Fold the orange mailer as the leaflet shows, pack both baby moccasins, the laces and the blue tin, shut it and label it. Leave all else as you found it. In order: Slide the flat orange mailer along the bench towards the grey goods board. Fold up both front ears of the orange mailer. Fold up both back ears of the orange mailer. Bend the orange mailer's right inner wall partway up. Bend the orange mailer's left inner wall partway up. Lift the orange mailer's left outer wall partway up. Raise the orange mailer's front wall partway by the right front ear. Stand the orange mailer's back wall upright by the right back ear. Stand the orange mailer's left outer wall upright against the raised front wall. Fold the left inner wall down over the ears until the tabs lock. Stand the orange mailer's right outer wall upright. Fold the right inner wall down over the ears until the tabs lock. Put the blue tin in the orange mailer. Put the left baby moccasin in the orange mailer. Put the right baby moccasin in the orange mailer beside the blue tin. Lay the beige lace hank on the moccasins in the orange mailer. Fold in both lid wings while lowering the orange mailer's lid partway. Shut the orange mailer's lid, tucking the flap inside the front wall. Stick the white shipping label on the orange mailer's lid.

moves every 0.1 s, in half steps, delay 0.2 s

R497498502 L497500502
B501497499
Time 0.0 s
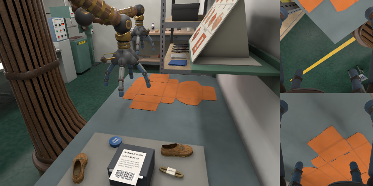C526 R479583454500600500516500599195t500390679i609500679m500609679r391500679e411457396 L495570600500600500484500401196t500610679i610500679m500390679r390500679e412505537

L498498501 B502489498
B505477496
R499500496 B507467494
B509458492
B510452491
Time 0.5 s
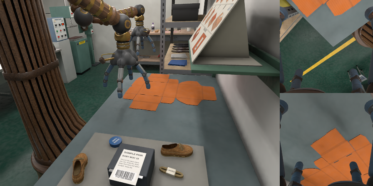C526 R478582447500600499517501599195t500390679i609500679m500609679r391500679e410457390 L496571593500600499483499401196t500610679i610500679m500390679r390500679e412505532

B510449491
B510449491
B510451491
B509456491
B507463493
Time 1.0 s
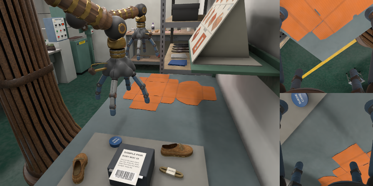C526 R476583412500600500520500598195t500390679i609500679m500609679r391500679e406457361 L498570557500600500480500402196t500610679i610500679m500390679r390500679e412505503

B506472494
B504482496
hold
hold
L499500508
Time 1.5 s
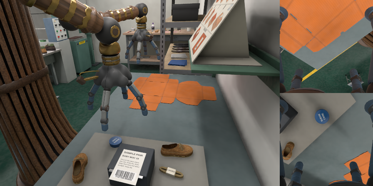C526 R473583393500600501523499597195t500390679i609500679m500609679r391500679e402457341 L499570537500600501477501403196t500610679i610500679m500390679r390500679e412506482

hold
hold
hold
hold
hold
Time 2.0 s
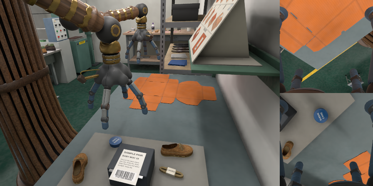C526 R473582394500600500523500597195t500390679i609500679m500609679r391500679e402457341 L499570539500600500478500403196t500610679i610500679m500390679r390500679e412505482

hold
hold
R493484520512504493500t500505500i495500500m500495500r505500500 L514512505499516498500t500495500i495500500m500505500r505500500
R487470537528510487500t500506502i491500503m500491503r509500503 L531522505499532498500t500493502i490500503m500510503r510500503
R484466542533512484500t500501500i499500500m500499500r501500500 L535526507497538500500t500499500i499500500m500501500r501500500
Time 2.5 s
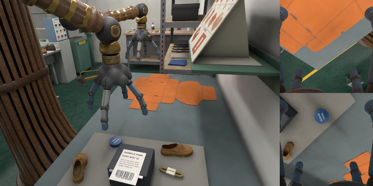C526 R473582395501600501523499597195t500391679i609500679m500609679r391500679e402457341 L500571539500600500476500403196t500610679i610500679m500390679r390500679e412505482

R485466543534510482500t500501501i497500501m500497501r503500501 L535526507497538500500t500499501i496500501m500504501r504500501
R486466545534510482500t500510502i484500503m500484503r516500503 L536528508499538498500t500490502i484500503m500516503r516500503
R486466545533510484500t500500499i501500500m500501500r499500500e427530482 L537528510498538497500t500500499i501500500m500499500r499500500
R486468545533510484500t500507501i491500502m500491502r509500502e428532486 L537526510498538497500t500494501i491500502m500509502r509500502
R484468546534510482500t500495498i509500497m500509497r491500497 L538526507498538497500t500505498i509500497m500491497r491500497
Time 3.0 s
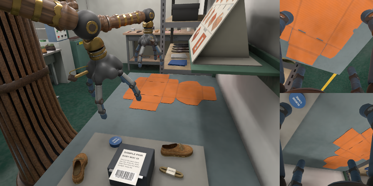C526 R470573407518594530530466589176t500400681i596500682m500596682r404500682e382463332 L510579539499600499443499418176t500600681i596500682m500404682r404500682e418509491

R484468546534510482500i506500497m500506497r494500497 L538528507498538497500
R484468546534510485500 L536526508498538497500
R486468545534510485500 L536526508498536497500
R486468545533512484500 L536526508498536497500e536490528
R486468545533512484500 L538526507498538497500
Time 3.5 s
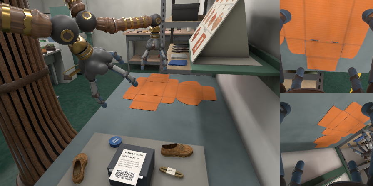C526 R468564420535576554530436571189t500396679i604500679m500604679r396500679e361473330 L521586541500600497417498444189t500604679i604500679m500396679r396500679e425510500

R486468548533510484500 L536526506498538497500
R486470548533510484500 L536526508498536497500
R486470548534510482500 L536526508498536497500
R484470549534510482500 L536526508498538497500
R486470548533510484500 L536526506499538498500
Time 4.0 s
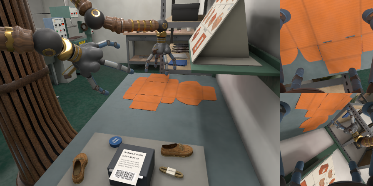C526 R465554432552550569524414544190t500395679i604500679m500604679r396500679e340488338 L532594542499600495403498478189t500605679i604500679m500396679r396500679e434508509

R486470548533510484500e435578587 L538524507499536498500
R489472545531510485500e451562578 L536526508498536497500
R493482528518506491500e476536548 L538526507498538497500
R495494511505500496500e496514518 L535524507498534497500
Re505504504 L521512505498520497500
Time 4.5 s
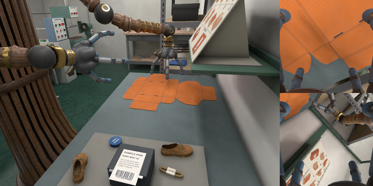C526 R462546445565520574513402515190t500395679i604500679m500604679r396500679e321508358 L542602544498600494401499515189t500605679i604500679m500396679r396500679e446502521

L504502502499506498500
hold
hold
hold
hold
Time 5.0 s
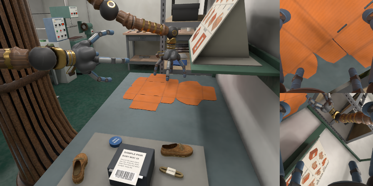C526 R462545445564519574512402514190t500395679i604500679m500604679r396500679e320510360 L547605544498600493404500527189t500605679i604500679m500396679r396500679e452498528

R500498503 L497498500
R498496504 L496496501
hold
hold
hold
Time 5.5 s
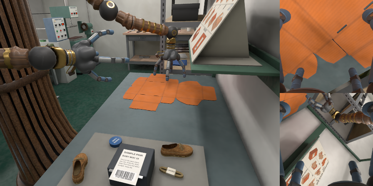C526 R462545445564519574512402514190t500395679i604500679m500604679r396500679e320510360 L546604544498600493404500527189t500605679i604500679m500396679r396500679e452498527

L498522504
R498500501 L499546506
L499548506
L498540504
L494532502
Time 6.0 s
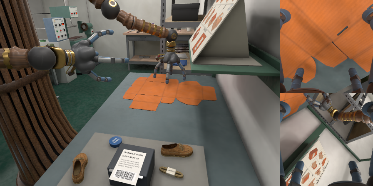C526 R462545445564519574512402514190t500395679i604500679m500604679r396500679e320510360 L546611545497600493404499527189t500605679i604500679m500396679r396500679e454497532

L492520499
L493508498
Le511488522
Le502500506
Lr502498501e500498510
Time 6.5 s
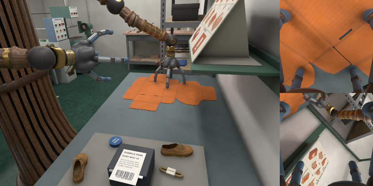C526 R462545445564519574512402514190t500395679i604500679m500604679r396500679e320510360 L547617545498600496404500527189t500605679i604500679m500396679r394501678e460490544

hold
Lr504497501
hold
L484496492r504497502
L479494478r504497502
L473494460r505498502
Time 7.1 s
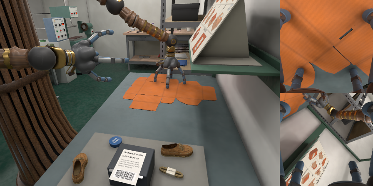C526 R462545445564519574512402514190t500395679i604500679m500604679r396500679e320510360 L547618544499600496404500527190t500605679i604500679m500396679r394501678e460491543

L469496448r507499502
L469498444
L470498442r505501501
L470498442
L471500444r503502501
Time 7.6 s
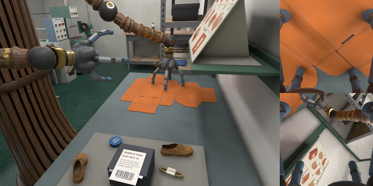C526 R462545445564519574512402514190t500395679i604500679m500604679r396500679e320510360 L542617534498600494404500527190t500605679i604500679m500396679r395498679e450500526

L471500444
L471500444
L473500443r503501501
L473498443e482500469
L474492447r502501501e481500467
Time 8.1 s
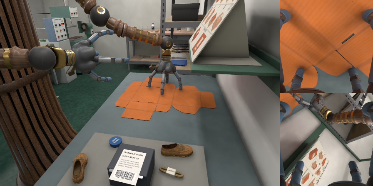C526 R462545445564519574512402514190t500395679i604500679m500604679r396500679e320510360 L535617518498600494404500527190t500604679i604500679m500396679r396499679e440505514

L477480455
L486448481
L497422502r499500499
L500442507r498500499
hold
